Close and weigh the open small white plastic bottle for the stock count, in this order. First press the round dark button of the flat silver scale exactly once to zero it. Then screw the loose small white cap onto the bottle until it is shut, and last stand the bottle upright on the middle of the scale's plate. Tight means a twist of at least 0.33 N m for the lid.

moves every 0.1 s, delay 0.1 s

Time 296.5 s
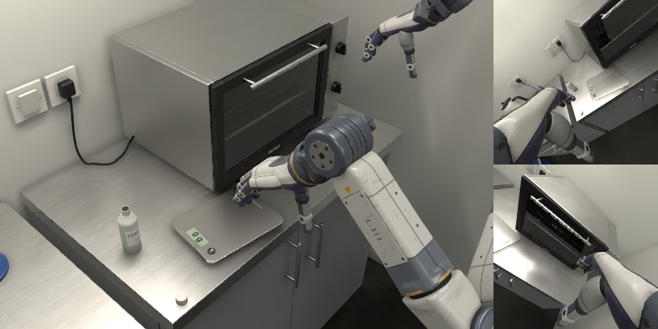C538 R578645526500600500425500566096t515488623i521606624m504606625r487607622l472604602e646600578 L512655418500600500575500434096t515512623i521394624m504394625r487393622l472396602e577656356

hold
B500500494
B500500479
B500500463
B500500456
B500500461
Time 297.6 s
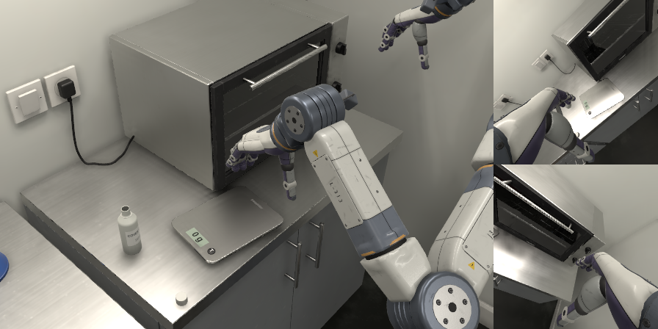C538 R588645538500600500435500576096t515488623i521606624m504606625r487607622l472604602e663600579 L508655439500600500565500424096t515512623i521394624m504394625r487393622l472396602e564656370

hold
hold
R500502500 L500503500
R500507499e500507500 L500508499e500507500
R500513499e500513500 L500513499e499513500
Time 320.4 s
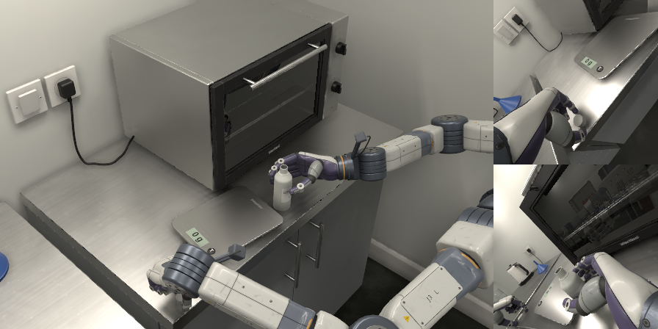C538 R520708498426520435433494574048t515515625i521579626m504579625r488581622l472582609e637715559 L465723425499600500549500413015t515474625i515432626m506457574r490460566l479461560e549695378

Rt500504500i500494500m500495500r500495500l500494500 Lt505461482i507537482m500500497
Ri500494500m500495500r500495500l500494500 Lt505460480i507538479m500500497r500500497l501500497
Rt500504500i500493500m500495500r500495500l500494500 Lm500500497r500500497
Rt500500499i500498500m500495500r500495500l500494500 Lt506461479m500500497l501499498
Rm500494500r500495500l500495500 Lm500500497r500500497l500499498
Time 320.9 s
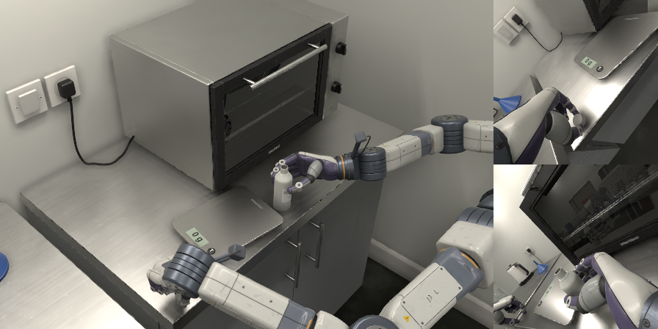C538 R520708498426520435433494574038t515519625i521572626m504572626r488573622l472572609e637715559 L465723425500600500549500413006t514468623i516437624m506457569r490460561l479461555e549695378

Rt501519496i500490497m500496498r500492500l500496500 Lt507463481i507536481m500500497l500500498
Rt503537489i499481494m500493497r500494500 Lt506465483i506535482m500500497r500499497l500500498
Rt505547480i499475491m500490495r500494498 Lt506467484i506533484m500500497l500499498
Rt504545481m500489496r501492497 Lt505470486i505530486r500499498
Ri500474491m501488496l500499500 L500491500t505472488i505528487m500499498r500499498l500499499
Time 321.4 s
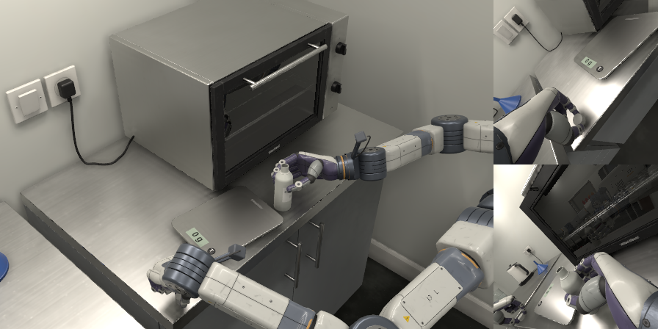C538 R520708498426520435433493574033t516522624i520570625m504571625r487569622l472567609e637715559 L465723425500600500549500413006t515468623i516437624m506457565r490459558l479459552e549695378

Ri500473491r501493498 L500475500t504473489i504527488l500499499
L500459501t504474489i505526489m500499499r499499499
L500449501t503475490i504525490r499499499
L501446501500500499500t504474489i504527488
L501445502500499499500t504472488i506529487r500499500
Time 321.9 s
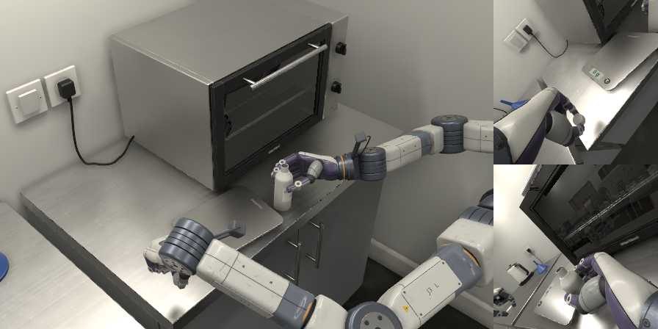C538 R520708498426520435433494574033t516522624i522570625m505571625r488569622l472566609e637715559 L465705425500600500549500413007t515468623i515436625m506455563r490458556l478458551e547689380

L507450509500495500500t504473489i506528488
L515460520499489500500
L522474528500485500500
L525486533500482500500
L526495534500481499500
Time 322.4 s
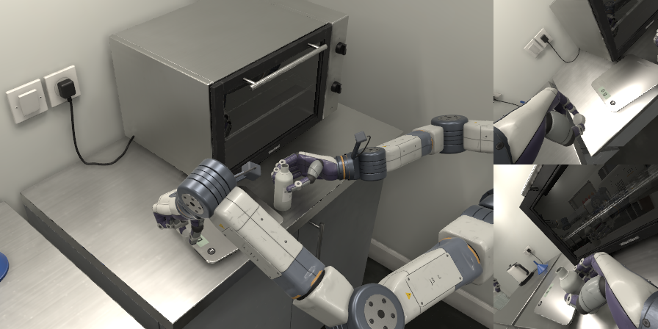C538 R520708498426520435433494574033t516522624i522570625m505571625r488569622l472566609e637715559 L472685434500600500563500423007t516468623i515437624m506455563r490457556l478458551e545680382

L526498534500481499500
L527498535501481500500
L527498535501481500500t502474489i505527488
L526498534500482499500
L526498534500481499500e496478509
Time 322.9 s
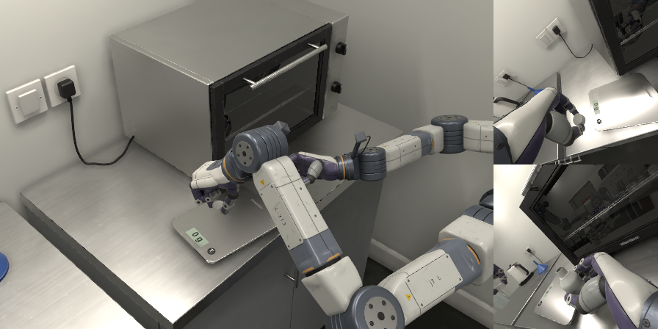C538 R520708498426520435433493574033t516522624i522570625m505571625r488569622l472566609e637715559 L486683452500600500586500448007t516468623i516437625m506455563r490457556l478458551e545680381

L527498535500481500500t503471488i504530486e495476512
Rt502543481 L527498535500481500500t505468485i504533483e495470516
L526497535501481499500i505534483e495465520
L526497534501481499500t507468485i506533483e496463524
L526497534500481500500t507469486i506532485e497461529
